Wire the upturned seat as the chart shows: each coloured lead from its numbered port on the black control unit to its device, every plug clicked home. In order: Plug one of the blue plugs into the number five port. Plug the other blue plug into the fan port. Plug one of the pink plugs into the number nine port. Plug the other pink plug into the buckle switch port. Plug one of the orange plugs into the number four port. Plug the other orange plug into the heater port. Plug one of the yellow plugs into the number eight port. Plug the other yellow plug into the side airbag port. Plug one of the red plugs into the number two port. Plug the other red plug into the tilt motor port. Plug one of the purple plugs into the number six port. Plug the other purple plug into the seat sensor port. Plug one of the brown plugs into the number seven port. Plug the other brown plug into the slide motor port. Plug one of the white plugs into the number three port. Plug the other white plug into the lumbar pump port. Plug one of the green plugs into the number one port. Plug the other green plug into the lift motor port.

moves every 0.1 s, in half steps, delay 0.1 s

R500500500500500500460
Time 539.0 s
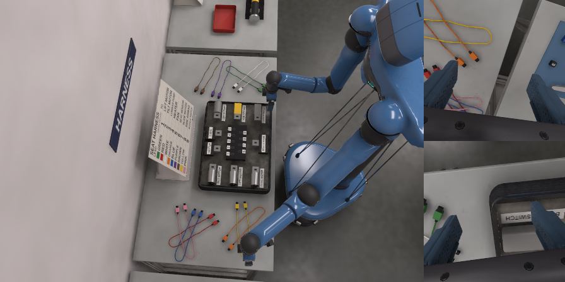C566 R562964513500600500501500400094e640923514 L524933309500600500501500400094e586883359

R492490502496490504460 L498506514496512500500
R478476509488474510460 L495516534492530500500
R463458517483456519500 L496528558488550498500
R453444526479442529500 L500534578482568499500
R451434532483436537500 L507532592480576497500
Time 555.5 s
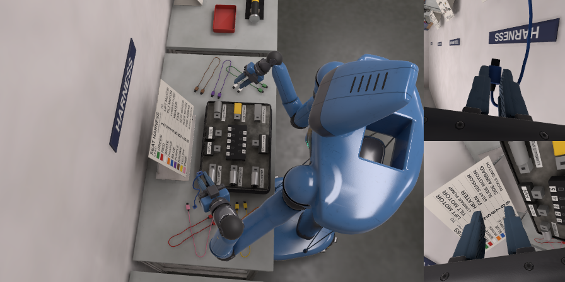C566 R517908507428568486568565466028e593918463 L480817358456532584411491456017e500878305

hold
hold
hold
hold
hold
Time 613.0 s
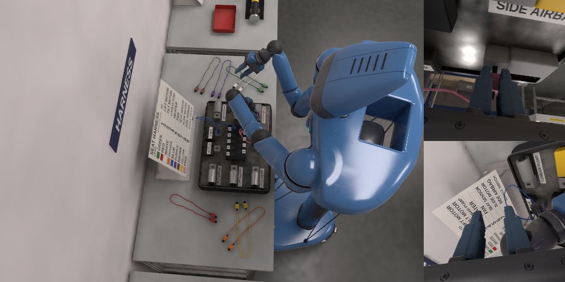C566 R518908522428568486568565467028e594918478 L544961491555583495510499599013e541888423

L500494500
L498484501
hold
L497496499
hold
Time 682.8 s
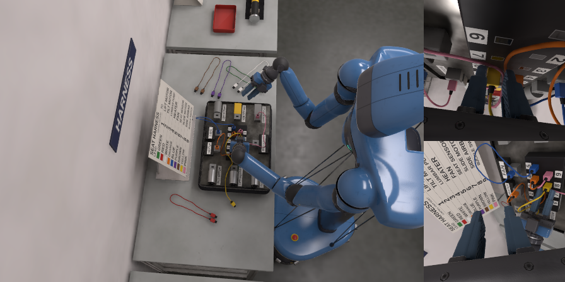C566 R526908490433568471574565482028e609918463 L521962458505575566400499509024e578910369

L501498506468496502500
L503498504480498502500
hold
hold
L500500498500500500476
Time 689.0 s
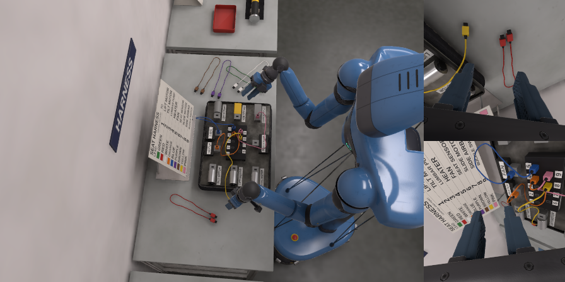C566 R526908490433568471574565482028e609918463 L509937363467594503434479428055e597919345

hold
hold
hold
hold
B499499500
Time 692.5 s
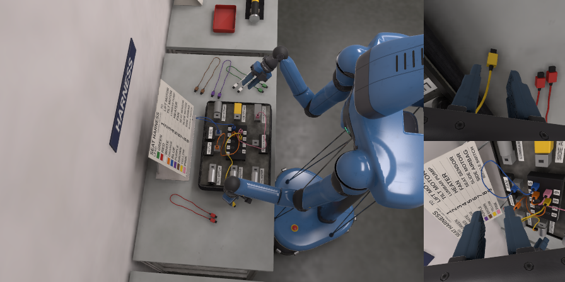C566 R527908505433568471574565482028e610918478 L510971377503600495432498427037e586917362

hold
hold
hold
L500524502500502500496
L500546502502502498500
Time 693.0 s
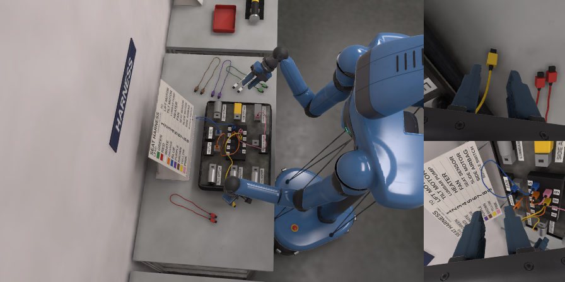C566 R527908505433568471574565482028e610918478 L510973377503600495431498428037e586917362

L502554500502502498500
L502550500500502498500
L502542502
L500532502
L500522502
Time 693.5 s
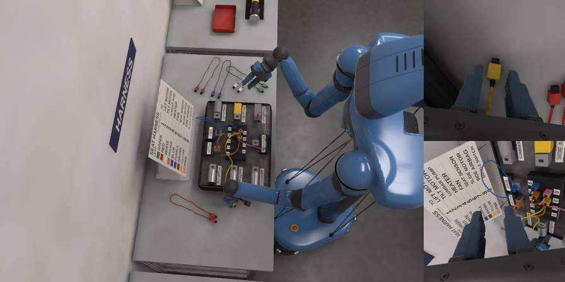C566 R527908505433568471574565482028e610918478 L510986377505600495430500428033e585916363

L500514500
hold
hold
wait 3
L502500500
hold
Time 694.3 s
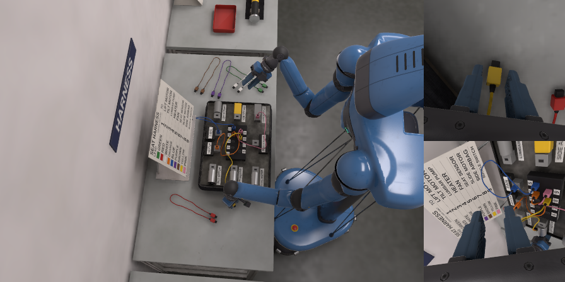C566 R527908505433568471574565482028e610918478 L510988377504600495430500428033e585916363

hold
hold
L502500498
L502500498500500502468
hold
hold
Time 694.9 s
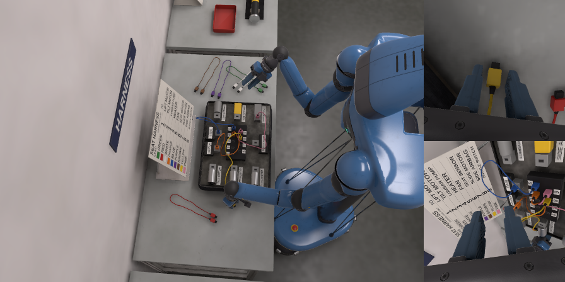C566 R527908505433568471574565482028e610918478 L511988377504600495430499428033e586916362

hold
hold
hold
L500494500
L500468502500502502500
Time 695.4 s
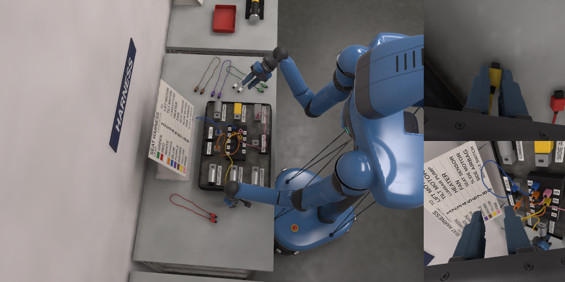C566 R527908505433568471574565482028e610918478 L511987377504600495430499428017e586916362

L499438506503504506500
L501408516508508511500
L503388526513514514500
L504378536515520518500
L504380546518522519500
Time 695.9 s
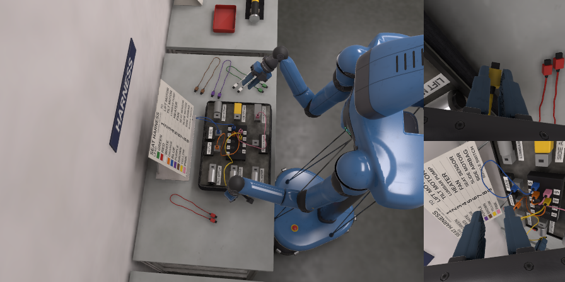C566 R527908505433568471574565482028e610918478 L511961382492600504423496436017e592918361

L503390564519524515500
L504406582520526511500
L506434605522526508500
L507460623521528506500
L509478630519528503500
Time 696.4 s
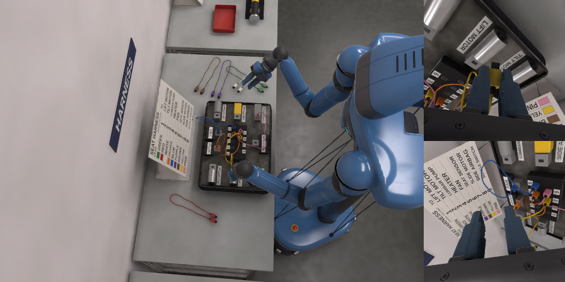C566 R527908505433568471574565482028e610918478 L512940407484595526410497456017e589917365

L509484632518528499500
L509486634518528497500
L509486632518526497500
L509486632518526499500
L509486632519524503500
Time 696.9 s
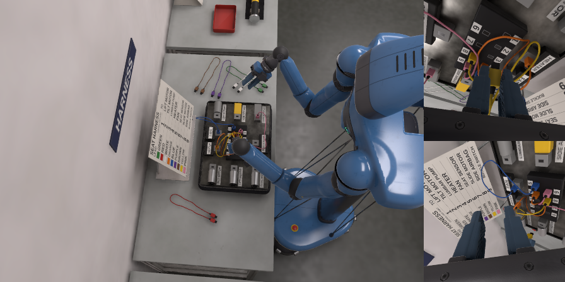C566 R527908505433568471574565482028e610918478 L515936443495590543402504480017e580912377

L509484632519522505500
L511484632519522503500
L511486630519520503500
L508496628519518505500
L508528612519516505500
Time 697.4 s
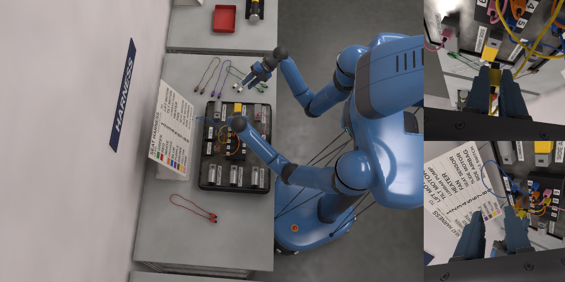C566 R527908505433568471574565482028e610918478 L517933479502582558400502501017e573904392

L505558586517514503500
L502570546511508502500
L503566516506504501500
L500540500
hold
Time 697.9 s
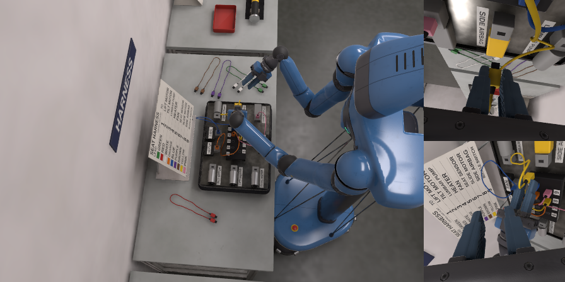C566 R527908505433568471574565482028e610918478 L518948491505576564400500508017e571901397

hold
hold
L500526500498500500500
L498548500496502499500
L496546499496502499500
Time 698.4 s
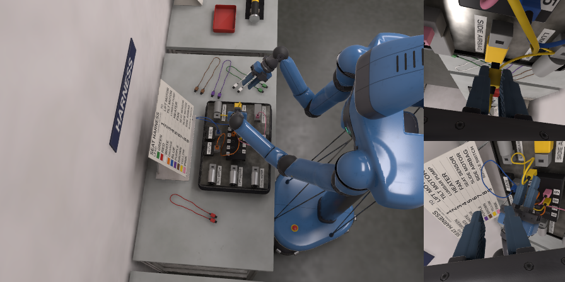C566 R527908505433568471574565482028e610918478 L518954491506577563400501509017e570900397

L498536498
L500524500
L502514500
L502510500
L502512500
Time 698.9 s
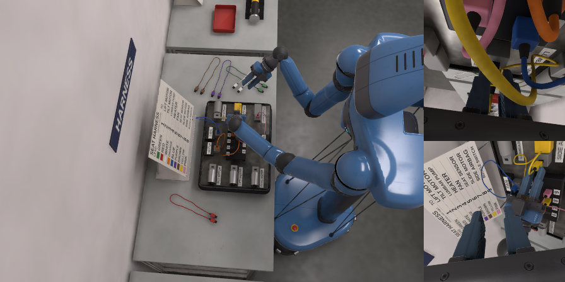C566 R527908505433568471574565482028e610918478 L518960491506578562400501509017e569899399

L500512500
L500520500
L502526500
L502530498
L502530500
